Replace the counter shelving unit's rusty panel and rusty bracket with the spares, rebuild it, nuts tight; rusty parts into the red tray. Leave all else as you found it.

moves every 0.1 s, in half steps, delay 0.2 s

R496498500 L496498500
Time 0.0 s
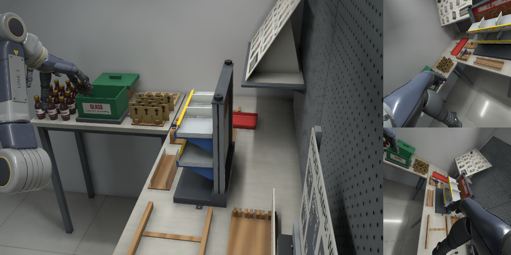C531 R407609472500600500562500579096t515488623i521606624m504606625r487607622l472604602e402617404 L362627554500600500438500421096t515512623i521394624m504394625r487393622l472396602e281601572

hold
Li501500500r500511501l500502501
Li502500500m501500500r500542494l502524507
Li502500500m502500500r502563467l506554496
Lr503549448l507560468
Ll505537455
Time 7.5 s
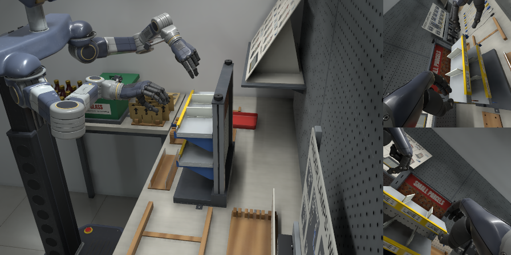C531 R465653546575564485563423488042t515518624i521575625m504575625r488576622l472578609e408629480 L493647602545589503473511596020t515470624i523435625m506435625r490460566l479461559e432640685

R517532545494500464500e538556557 L523522542509534487500
R515532543492500465500e521576547 L523522544509534487500
R515532541492500467500e509580543 L523520540509534489500
R514528537494500468500e503568538 L522518536509530489500
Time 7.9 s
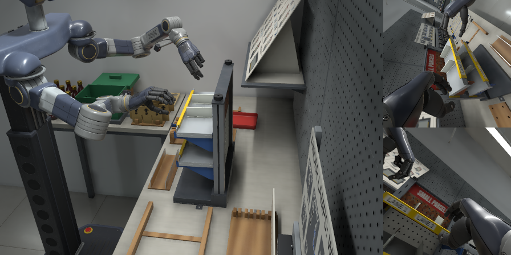C531 R470660557590541482540409492042t515518624i521575625m504575625r488576622l472578609e417642493 L499652611554584495499506600024t515473624i524434625m506434625r490460566l479461560e427645688

R510522529496498474500e502546532 L516514527507524490500
R505516520497498484500e499532522 L509508519505516492500
R501506508499500492500 L501504508504508496500
L498500502502502498500
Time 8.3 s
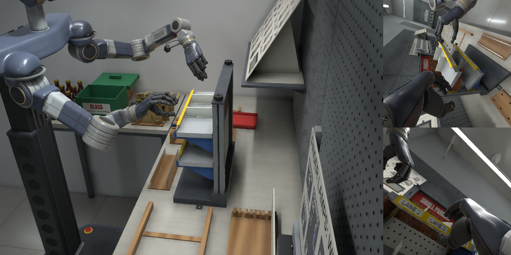C531 R473665564596522482522403496042t515518624i521575625m504575625r488576622l472578609e418654500 L504655618558581488518501598024t515473624i524434625m506434625r490460566l479461560e427648688

hold
hold
hold
L498498498
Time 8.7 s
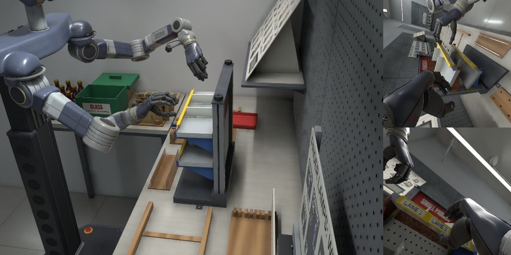C531 R473665564596521481521402496042t515518624i521575625m504575625r488576622l472578609e418654501 L504655618559580489519500598024t515473624i524434625m506434625r490460566l479461560e427648688

R496498498
L496496496
R496498498
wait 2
R510498495e491512491
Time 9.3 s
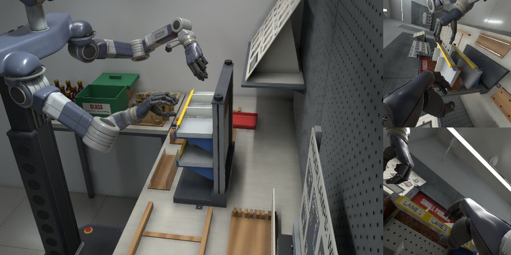C531 R473665564596521481521402496042t515518624i521575625m504575625r488576622l472578609e418654501 L504655618559580489519500598024t515473624i524434625m506434625r490460566l479461560e427648688

R527500492e483522487
R539502489502500500500e481524487
R545502487e483520489
R545502489e492508493
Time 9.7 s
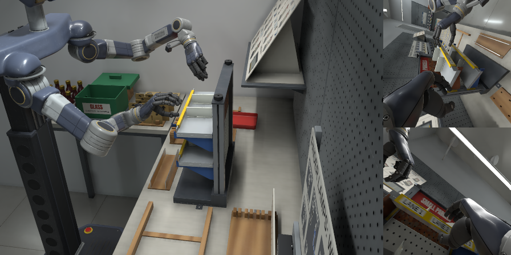C531 R479665563596522481521402496042t515518624i521575625m504575625r488576622l472578609e415658499 L504655618559580489519500598024t515473624i524434625m506434625r490460566l479461560e427648688

R543502489
R531506492
R516510495 L496498500
R506506498
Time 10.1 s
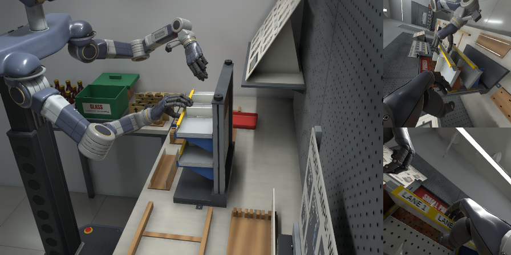C531 R488666560596522481521402496042t515518624i521575625m504575625r488576622l472578609e414659498 L504655618559580489519500598024t515473624i524434625m506434625r490460566l479461560e427648688

hold
R496498498
Rt500504500i500496500m500496500r500495500l500495500
Rt500505500m500495500
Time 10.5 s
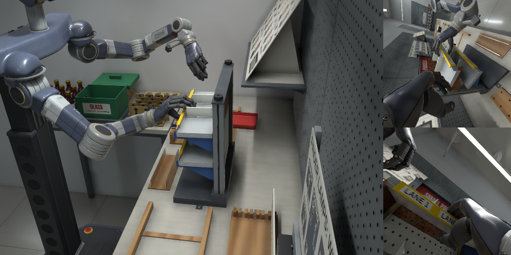C531 R489667560596522481521402496042t515518624i521575625m504575625r488576622l472578609e414659498 L504655618559580489519500598024t515473624i524434625m506434625r490460566l479461560e427648688

Rt500505500i500495500m500495500r500495500l500495500
Rt500504500i500495500m500495500r500495500l500495500
Rt500504500i500496500m500495500r500495500l500495500
Rt500504500i500495500m500495500r500495500l500495500
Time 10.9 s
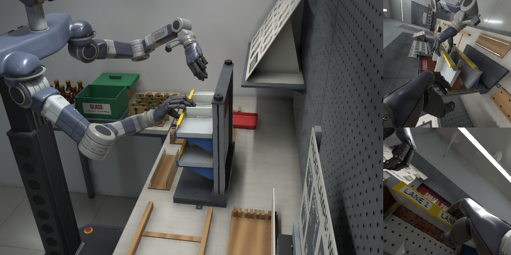C531 R489667560596522482521402496030t515524624i521569625m504569625r488570622l472571609e414659498 L504655618559580489519500598024t515473624i524434625m506434625r490460566l479461560e427648688

Rt500505500i500496500m500495500r500495500l500495500
Rt500505500i500495500m500495500r500495500l500495500
Rt500505500i500495500m500495500r500495500l500495500
Rt500505500i500495500m500495500r500494500l500495500
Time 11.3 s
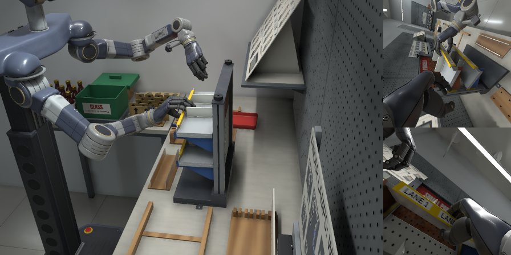C531 R489667560596522482521402496019t515529624i521564625m504563625r488563622l472565609e414659498 L504655618559580489519500598024t515473624i524434625m506434625r490460566l479461560e427648688

Rt500505500i500495500m500495500r500494500l501500500
Rt500505500i500495500m500494500r500494500l501501500
Rt500505500i500495500m500494500r500494500
Rt500501500i500495500m500499500r500495500
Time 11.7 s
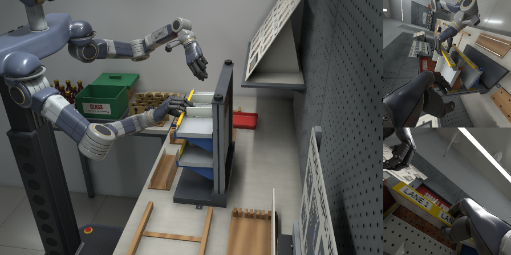C531 R489667560596522482521402496007t515535625i521557626m504557626r488556622l473564609e414659498 L504655618559580489519500598024t515473624i524434625m506434625r490460566l479461560e427648688

Rt501511496i500495498m500496498r500497499l500499500
Rt503530487i499486493m500492495r501495498
Rt506544474i498478488m501487493r501492496l500498499
Rt507546471i498476487m501486492l500497499
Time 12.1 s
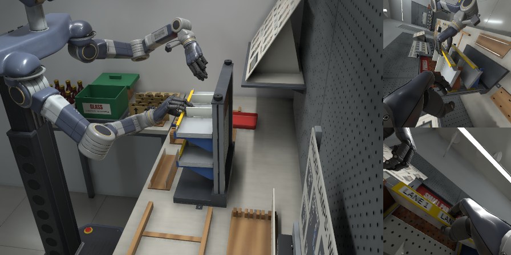C531 R489667560596522481521402496004t515536624i521555625m504555626r487554622l473563609e414659498 L504655618559580489519500598024t515473624i524434625m506434625r490460566l479461560e427648688

hold
Rl500499500
hold
Rm503486492r502491496
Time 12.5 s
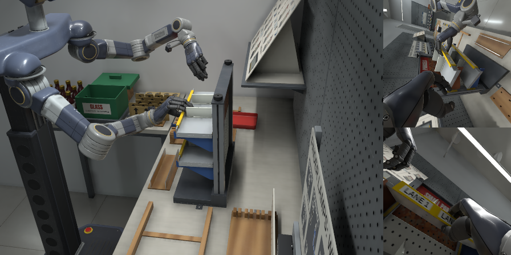C531 R489667560596521482521402497002t514537624i521554625m502555625r487554622l472562609e414659498 L504655618559580489519500598024t515473624i524434625m506434625r490460566l479461560e427648688

hold
R496498500
R496486500500498500500
R496472500496496500500
R494460498494496500500
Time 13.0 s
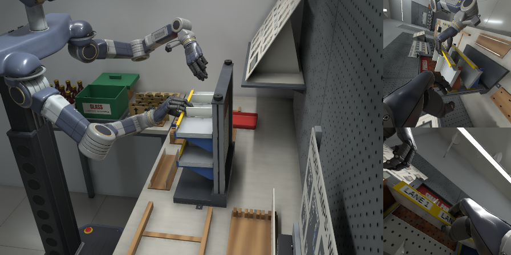C531 R489666560596521482521402497002t515537624i521554625m504554625r487554622l472562609e414658498 L504655618559580489519500598024t515473624i524434625m506434625r490460566l479461560e427648688

R493458491494498500500
R488466475494498498500m501488494r501494497l500499500e492472469
R485478455e481474457
R482488435e468476446
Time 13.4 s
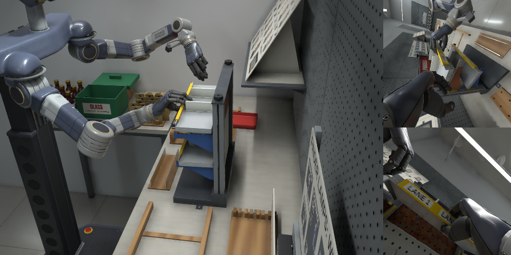C531 R488659558596521483521402503002t516537624i521554625m504554625r488552621l473561609e413653493 L504655618559580489519500598024t515473624i524434625m506434625r490460566l479461560e427648688

R479496424e458480441 L496500496
R477498422e454476441 L495504484
R479498426 L494508470
R484498441 L493512457
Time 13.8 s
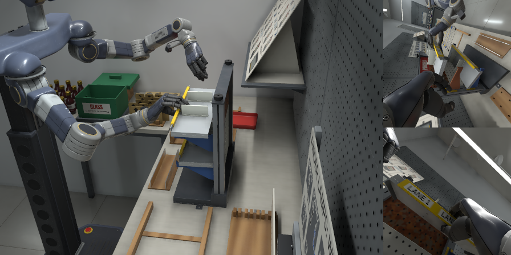C531 R484658543597520483521402503002t516537624i521554625m503554625r488552621l473560609e405648480 L504655617559580489519500598024t515473624i524434625m506434625r490460566l479461560e427648688

R489498459 L493518449
R493498478 L494520445
L491518447e517500479
L493514457500500500500
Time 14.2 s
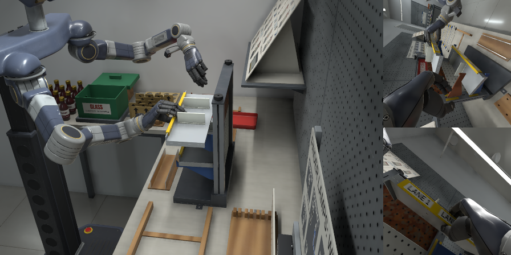C531 R482658533596520483521402503002t516537624i521554625m503554625r488552621l473560609e398645474 L503659606558580489519500598024t515473624i524434625m506434625r490460566l479461560e430650684

R496496502 L494510468
L495506484
hold
L496498500
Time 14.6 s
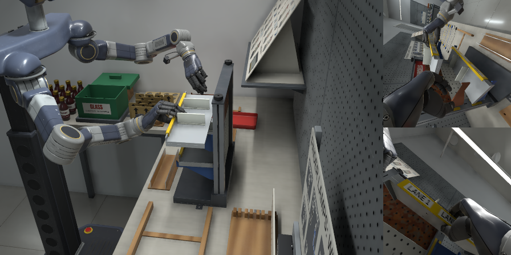C531 R482658533596520483521402503002t516537624i521554625m503554625r488552621l473560609e398645474 L502662599558581489519500598024t515473624i524434625m506434625r490460566l479461560e432650681

Rt505545472l500499500
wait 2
L496498502
R496496502
L496500502
hold
R498498502
hold
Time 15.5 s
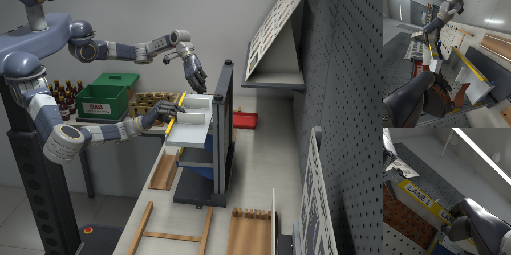C531 R482658533596520483521402503002t516537624i521554625m503554625r488552621l473559609e398645474 L502662599558581489519500598024t515473624i524434625m506434625r490460566l479461560e432650681

L500504500
L502514500
Rt504545471l500499500 L506522498502500500500
L510526499
L510528499
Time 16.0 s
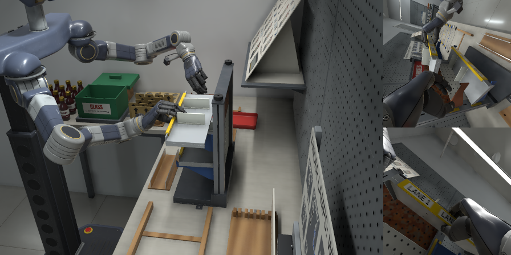C531 R482658534596520483521402503002t516537624i521554625m503554625r488552621l473559609e398646474 L503664599558581489519500598024t515473624i524434625m506434625r490460566l479461560e432651680

L508526499
L504516498
L500506498
R496496500
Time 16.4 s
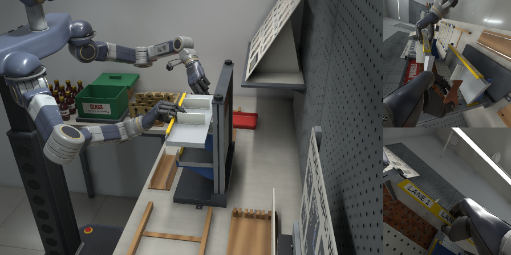C531 R482658534596520483521402503002t516537624i521554625m503554625r488552621l473559609e398645474 L505670598558581490519499598024t515473624i524434625m506434625r490460566l479461560e432654679

hold
Lt500495500i500504500m500504500
Lt500494500i500505500
Lt500494500i500505500m500505500
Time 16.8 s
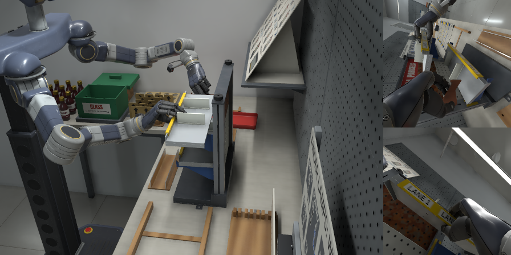C531 R482658533596520483521402503002t516537624i521554625m503554625r488552621l473559609e398645474 L506671598558581490519499598022t515472625i524435625m506435625r490460566l479461560e432654679

Lt500495500i500505500m500505500
Rt503545472l501498500 Lt500495500i500505500m500505500
Lt500495500i500505500m500505500
Lt500495500i500505500m500505500
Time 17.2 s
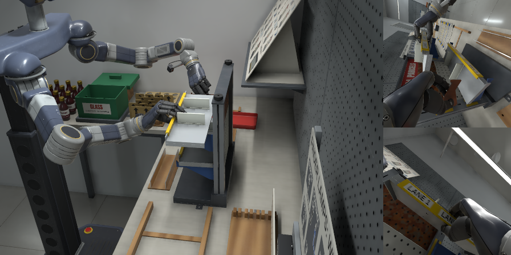C531 R482658533596520483521402503002t515537624i521554625m503554625r488552621l473559609e398645474 L506671598558581490519499598008t515465625i524441626m506442625r490460566l479461560e432654679

Lt500495500i500506500m500505500
Li500505500m500505500
Lt502482492i498508496m500507495r500500499l500500499
Lt505465481i495515492m499515490r500500497l500500497
